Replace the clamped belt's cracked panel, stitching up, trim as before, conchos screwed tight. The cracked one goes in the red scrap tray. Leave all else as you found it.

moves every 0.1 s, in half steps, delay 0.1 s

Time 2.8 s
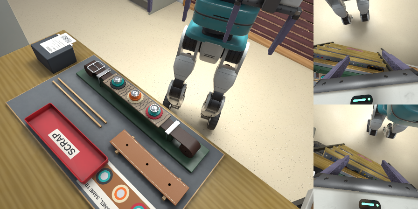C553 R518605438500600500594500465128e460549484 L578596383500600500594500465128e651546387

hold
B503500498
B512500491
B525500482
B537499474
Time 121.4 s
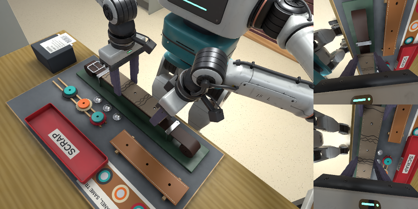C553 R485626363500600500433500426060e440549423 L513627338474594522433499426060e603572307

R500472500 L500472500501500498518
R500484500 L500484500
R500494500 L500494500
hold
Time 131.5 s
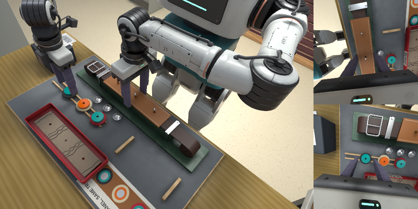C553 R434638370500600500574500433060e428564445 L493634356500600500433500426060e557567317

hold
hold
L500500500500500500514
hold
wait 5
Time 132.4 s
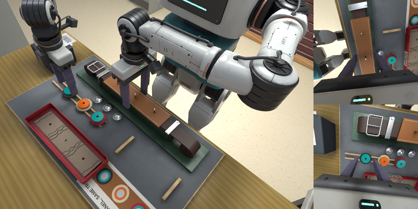C553 R434638370500600500574500433060e428564445 L493634356500600500433500426074e557567317

hold
L500494500
L500480500
L501460498
L503438499e503464502
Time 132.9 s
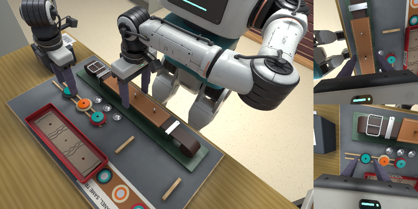C553 R434638370500600500574500433060e428564445 L493632356500600500433500426074e557566317

L512432484e516462496
L530440458e540470484
L549456434
L558468423
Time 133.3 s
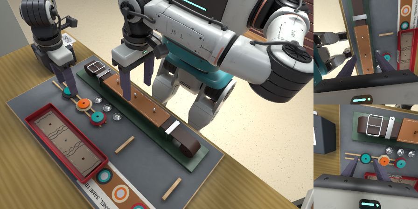C553 R434638370500600500574500433060e428564445 L496619352499600500433500426074e561559315

L560478420
L560480420
L560480420e575498484
L560480420e574496489
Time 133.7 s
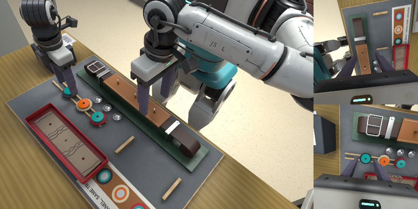C553 R434638370500600500574500433060e428564445 L509613335499600501433500426074e579559309

L561480418e571494494
L561480418e565500497
L561480418e561504499
L561480418e555500503
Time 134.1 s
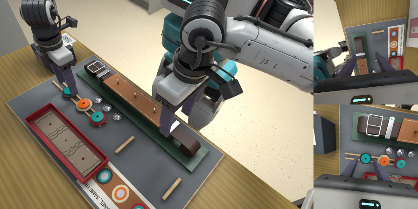C553 R434638370500600500574500433060e428564445 L522609317499600501432500426074e595559308

R500506500500502500489 L559480421
R502518501500506500500 L555480424
R501524503 L545484436
R500524500500502500500 L530490458
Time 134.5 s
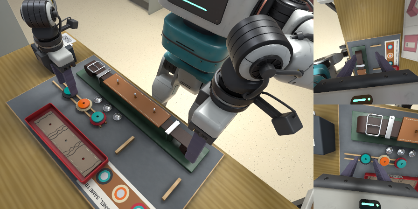C553 R434640370500600500572500431060e428565445 L535604300499600501432500426074e606559308

R500518500 L516494477
R500510500 L509498489
L503500495
hold
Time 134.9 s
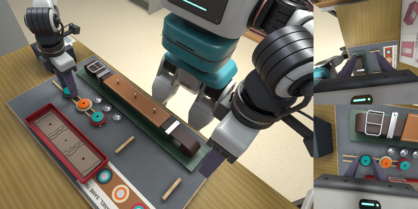C553 R434644370500600500572500430049e428566445 L540603293499600501433500426074e609560309

hold
hold
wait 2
L501500503
hold
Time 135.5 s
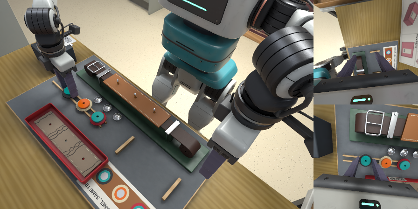C553 R434644370500600500572500430049e428566445 L540603293500600500433500426074e609560309

hold
hold
R500500500500500500487
hold
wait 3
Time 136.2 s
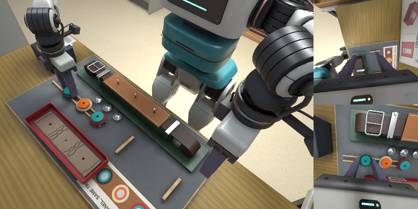C553 R434644370500600500572500430039e428566445 L540603293500600500433500426074e609560309

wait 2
R498496499
R497496498
R498500496
R499504497500500500522
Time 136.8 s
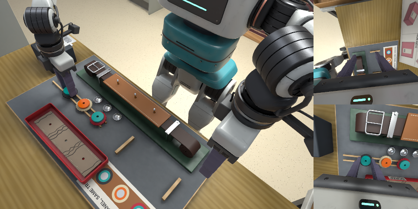C553 R433643370500600500572500430039e428566445 L540603293500600500433500426074e609560309

hold
R500502500
hold
hold
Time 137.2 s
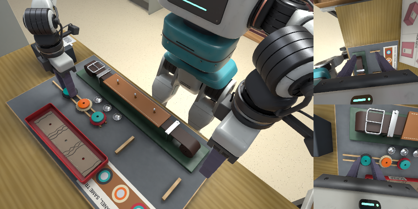C553 R433644370500600500572500430039e428566444 L540603293500600500433500426074e609560309

hold
hold
hold
R500506500e501494498
R500510500500502500497
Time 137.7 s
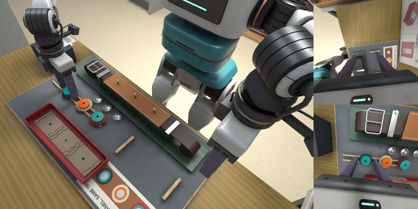C553 R433644370500600500572500430061e428566444 L540603293500600500433500426074e609560309

R500508500
hold
R500500500500500500497
hold
